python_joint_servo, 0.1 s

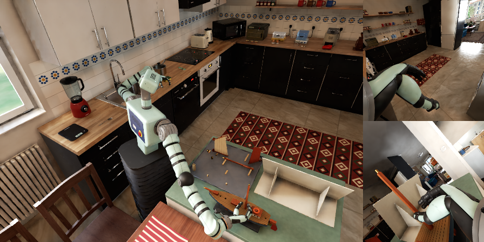R joints -10 52 94 31 138 -103 25, 139 -786 153, 90 43 3, 43 -90 5, 19, tips 13 23 105, 19 54 105, 4 54 106. L joints -10 85 37 107 135 -78 46, 402 401 299, 0 -57 -82, -100 0 0, 62, tips 13 -2 105, 20 -77 106, 5 -77 106. Torso joints 273. Base. Camera -430 -1172 1164, 42 69 -58, 82 -56 -7
right.servo_j([-0.176, 0.914, 1.637, 0.536, 2.410, -1.805, 0.440])
right.gripper.move(0.019)
right.move_thumb(0.013, 0.023, 0.105)
right.move_index(0.019, 0.054, 0.105)
right.move_middle(0.004, 0.054, 0.106)
left.servo_j([-0.183, 1.491, 0.640, 1.871, 2.354, -1.367, 0.806])
left.gripper.move(0.062)
left.move_thumb(0.013, -0.002, 0.105)
left.move_index(0.020, -0.077, 0.106)
left.move_middle(0.005, -0.077, 0.106)
torso.move(0.273)
base.move(0.000, 0.000, 0.000)

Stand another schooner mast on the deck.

right.servo_j([-0.240, 0.985, 1.662, 0.418, 2.456, -1.910, 0.429])
right.move_thumb(0.013, 0.023, 0.104)
right.move_middle(0.004, 0.055, 0.106)
left.gripper.move(0.063)
